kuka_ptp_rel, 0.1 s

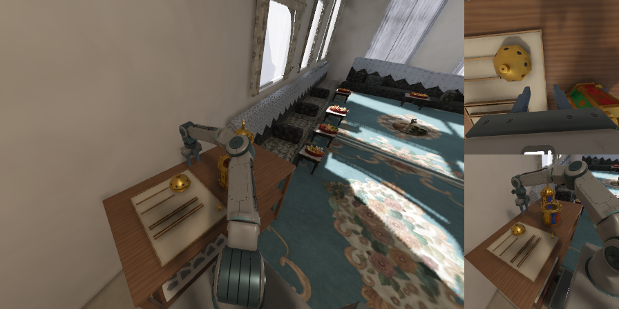R joints -130 -71 -109 68 -64 80 12, 668 -197 177, 1 0 -100, 0 -100 0, 46. Torso joints 531. Base. Camera -13 121 795, 58 -54 -61, -68 -74 1

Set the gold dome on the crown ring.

PTP_REL {A1 -2.35, A2 -0.54, A3 -0.38, A4 -0.49, A5 -0.24, A6 -0.39, A7 1.83}
